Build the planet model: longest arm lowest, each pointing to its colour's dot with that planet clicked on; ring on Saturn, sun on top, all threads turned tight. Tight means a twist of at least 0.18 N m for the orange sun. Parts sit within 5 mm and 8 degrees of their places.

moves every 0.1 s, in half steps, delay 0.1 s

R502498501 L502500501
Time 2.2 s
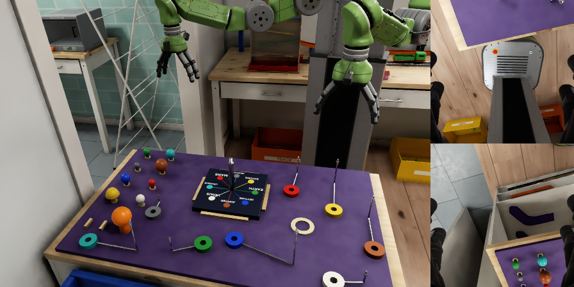C531 R457609548500600500588500452126t518426647i518574647m482574647r482426647e533561553 L582608455500600500412500548126t518574647i518426647m482426647r482574647e639565503

R505502488500498500500t500506500i500494500m500494500r500506500
R507508469500492500500t500512500i500489500m500489500r500511500
R513514444501482502500t500511500i500489500m500489500r500511500
R518520420501474502500t500509499i500490499m500490499r500510499
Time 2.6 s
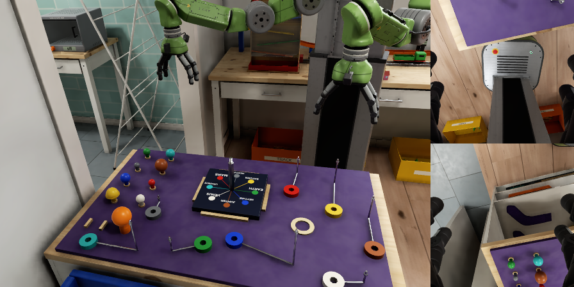C531 R458610543500600500590500456113t518435647i518565647m482565647r482435647e533562552 L582608455500600500412500548126t518574647i518426647m482426647r482574647e639565503

R519524411498470501500t500506500i500489500m500489500r500511500
R518522420498474501500t500505500i500489500m500489500r500511500
R513516438498482501500t500505500i500488500m500488500r500512500
R508510458498490501500t500507500i500489500m500489500r500511500 L502498501
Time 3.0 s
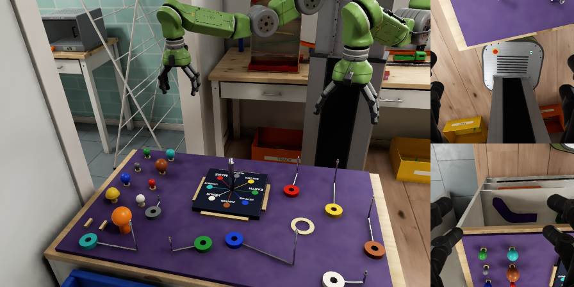C531 R461615526500600501597500475092t518444647i518552647m482552647r482448647e534565548 L582608455500600500412500548126t518574647i518426647m482426647r482574647e639565503

R506506479t500508500i500489500m500489500r500511500
R504500493500498500500t500508500i500488500m500488500r500512500
Rt500509500i500488500m500488500r500512500
Rt500509500i500488500m500488500r500512500
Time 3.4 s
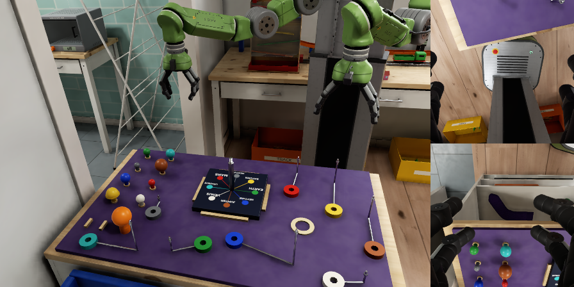C531 R462616521500600501598500478068t518454647i518538647m482538647r482462647e534566546 L582608455500600500412500548126t518574647i518426647m482426647r482574647e639565503

Rt500509500i500495500m500495500r500505500
Rt500511500i500495500m500495500r500505500
R502498501i500499500m500499500r500501500
R503496503t500510498i500482495m500482495r500518495
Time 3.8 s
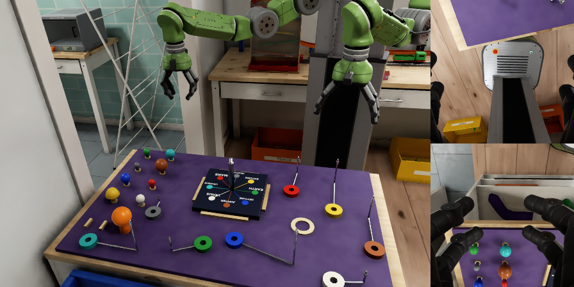C531 R462616521500600500598500478047t518466647i518529647m482529647r482471647e534565546 L582608455500600500412500548126t518574647i518426647m482426647r482574647e639565503

Rt500502500i500499500m500499500r500501500
Rt500506499i500494499m500494499r500506499
Rt500501501i500507502m500507502r500493502
hold
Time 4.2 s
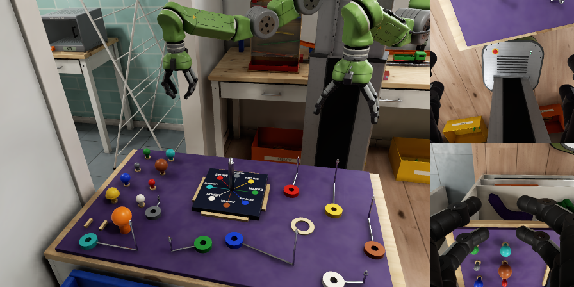C531 R462616521500600500598500478033t518473646i518522646m482522646r482478646e534565546 L582608455500600500412500548126t518574647i518426647m482426647r482574647e639565503

hold
B500496505
B499489514
B499481524
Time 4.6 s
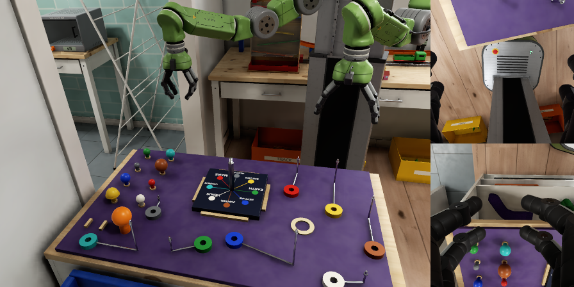C531 R462616520500600500598500479038t518473647i518527647m482527647r482473647e534565546 L583608455500600500412500547126t518574647i518426647m482426647r482574647e639565503

B499474532
B499468541
B499462549
B499456556
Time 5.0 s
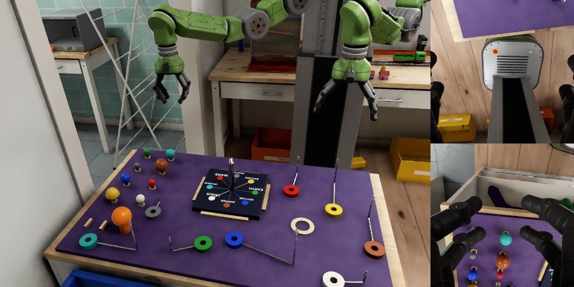C531 R455616511500600500599500490038t518473647i518527647m482527647r482473647e525565544 L582608459500600500407500537126t518574647i518426647m482426647r482574647e634565512

B499451561
B499447567
B500444571
B500441575
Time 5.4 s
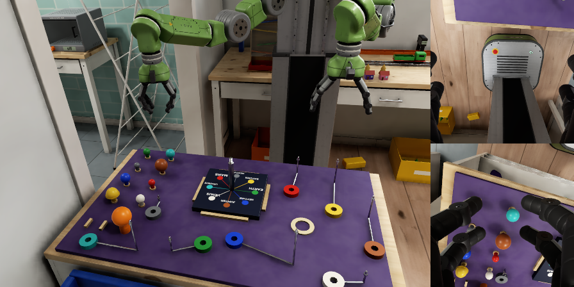C531 R446616492500600500600500509038t518473647i518527647m482527647r482473647e509565539 L581608465500600500402500519126t518574647i518426647m482426647r482574647e621565526

B500440577
B500439578
R502500499 B500439578
B500439577
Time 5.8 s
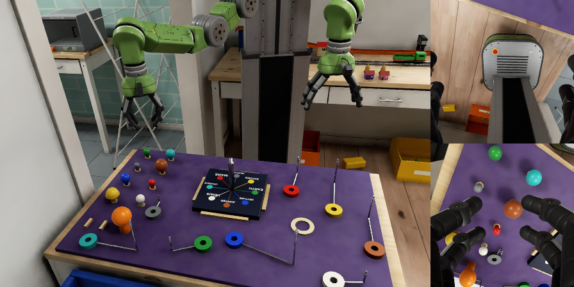C531 R439616467500600500595500532038t518473647i518527647m482527647r482473647e490565527 L577608472500600500400500495126t518574647i518426647m482426647r482574647e603565541

B500441575
B499444571
B499448567
B499452561
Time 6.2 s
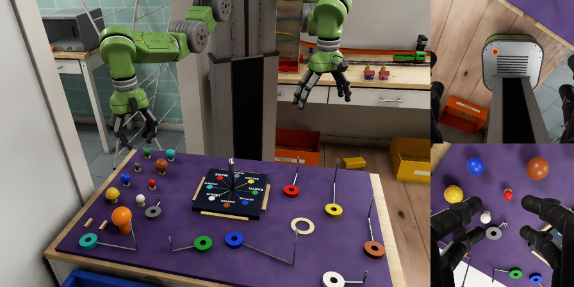C531 R439616442500600500585500552038t518473647i518527647m482527647r482473647e475565512 L571608478500600500404500473126t518574647i518426647m482426647r482574647e581565551

B500457554
B499463547
B499469540
B499476532
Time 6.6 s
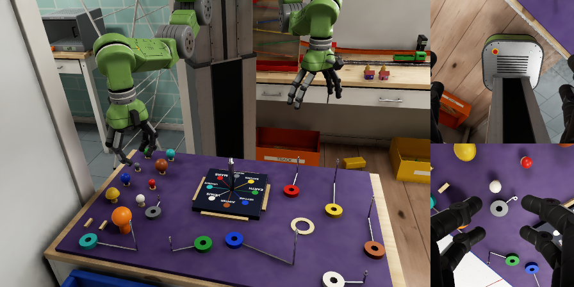C531 R441616426500600500577500564038t518473647i518527647m482527647r482473647e466565499 L567608481500600500408500460126t518574647i518426647m482426647r482574647e564565555

B499483523
B499490513
hold
hold
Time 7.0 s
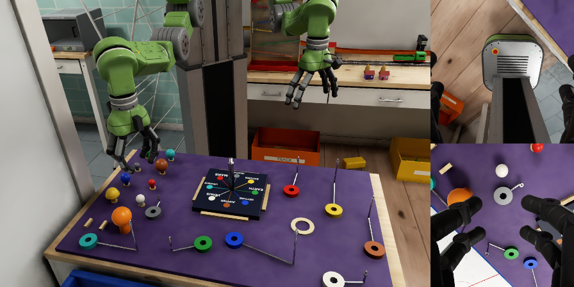C531 R444616418500600500572500569038t518473647i518527647m482527647r482473647e463565493 L566608482500600500412500453126t518574647i518426647m482426647r482574647e557565556

hold
hold
hold
R516508491500498500500 Lt500499500i500501500m500501500r500499500
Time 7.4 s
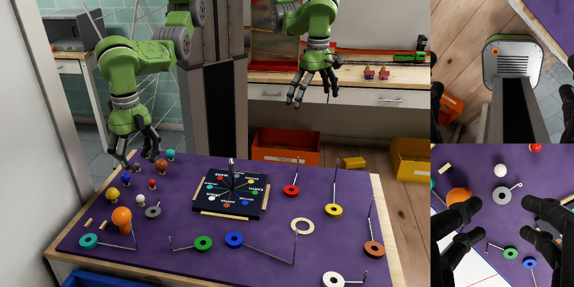C531 R445616419500600500572500569038t518473647i518527647m482527647r482473647e463565493 L566608482500600500412500453126t518574647i518426647m482426647r482574647e557565556

R538516480499496498500 Lt500493500i500507500m500507500r500493500
R566526468499494498500 Lt500488500i500512500m500512500r500488500
R585534458500490500500 Lt500489500i500511500m500511500r500489500
R594540451498486501500 Lt500491500i500511500m500511500r500489500
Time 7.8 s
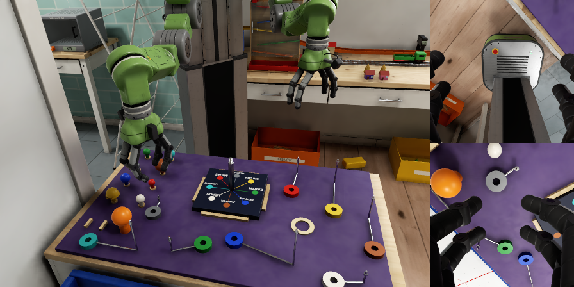C531 R455621413500600501569499572038t518473647i518527647m482527647r482473647e465567490 L566608482500600500412500453112t518564647i518436647m482436647r482564647e557565556

R597542448498484501500 Lt500494500i500511500m500511500r500489500
R598542450498484499500 Lt500496500i500511500m500511500r500489500
R598540450498484499500 Lt500495500i500511500m500511500r500489500
R598540450498484499500 Lt500493500i500511500m500511500r500489500
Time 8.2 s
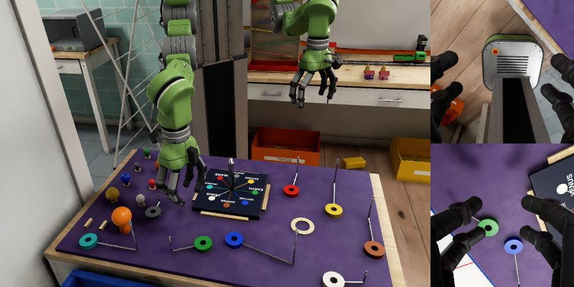C531 R476631402500600501561500580038t518473647i518527647m482527647r482473647e470569480 L566608482500600500412500453091t518556647i518449647m482449647r482551647e557565556

R596540450498486499500 Lt500492500i500511500m500511500r500489500
R585536456498490499500 Lt500491500i500511500m500511500r500489500
R570528462498492499500 Lt500491500i500512500m500512500r500488500
R551520474 Lt500491500i500512500m500512500r500488500
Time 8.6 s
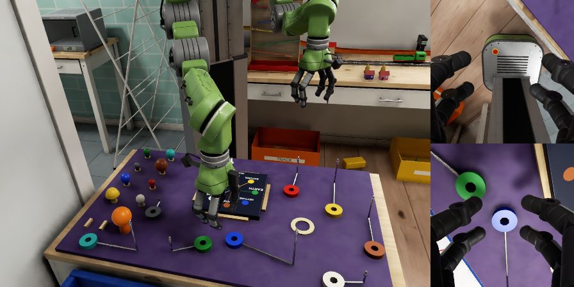C531 R495639391499600501553500585038t518473647i518527647m482527647r482473647e478568467 L566608482500600500412500453067t518546647i518462647m482462647r482538647e557565556

R533512484 Lt500492500i500505500m500505500r500495500
R517504493 Lt500489500i500505500m500505500r500495500
Lt500495499i500502499m500502499r500498499
Lt500490497i500518495m500518495r500482495
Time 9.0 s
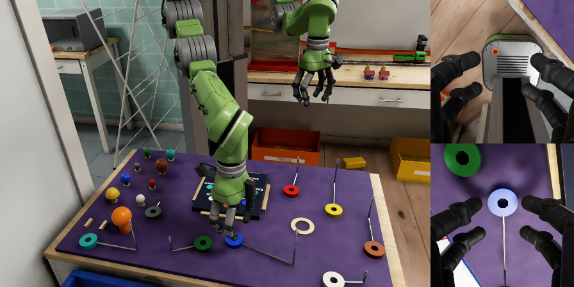C531 R501642388500600500552500586038t518473647i518527647m482527647r482473647e483566462 L566608482500600500412500453047t518534647i518471647m482471647r482529647e557565556

R499498502 Lt500497500i500501500m500501500r500499500
Lt500496501
hold
L501498504
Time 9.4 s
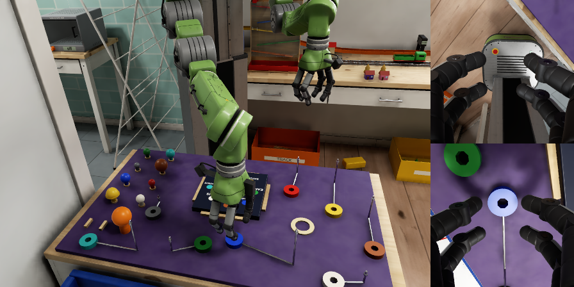C531 R501642388500600500552500585038t518473647i518527647m482527647r482473647e482566462 L566608482500600500412500453038t518528647i518474646m482474646r482526646e557565556

hold
hold
hold
R501524502
R501548502
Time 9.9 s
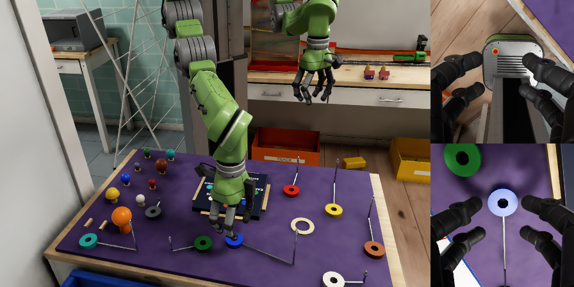C531 R501642388500600500552500585038t518473647i518527647m482527647r482473647e482566462 L566608482500600500412500453038t518527647i518473647m482473647r482527647e557565557

R501550502 L501500502
R501540502t500503500i500497500m500497500r500503500
R501524502t500509500i500491500m500491500r500509500
R501510502t500502499i500497499m500497499r500503499
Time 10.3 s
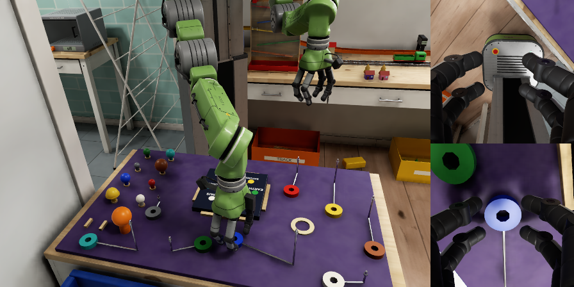C531 R501652388500600500552500585037t518474647i518527647m482527647r482473647e483567460 L566608482500600500412500453038t518527647i518473647m482473647r482527647e557565557

R499504504t500505499i500492498m500492498r500508498
Rt500505500i500496500m500496500r500504500
Rt500504501m500500501r500499501
R501498502t500501499i500498499m500497499r500503499
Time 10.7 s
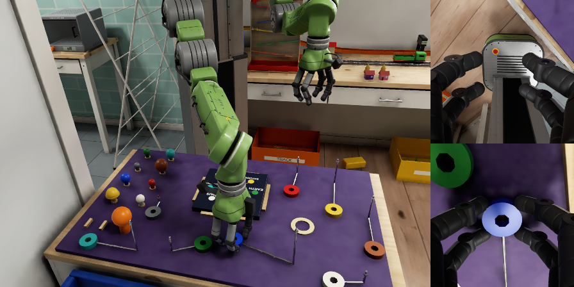C531 R501654388500600500552500585025t518479646i518520646m482521646r482479646e483568459 L566608483500600500412500453038t518527647i518473647m482473647r482527647e557565557

Rt500504498i500492497m500491497r500508497
Rt500506497i500489496m500488496r500511496
R501496502t500505498i500492497m500492497r500508497
R501484502
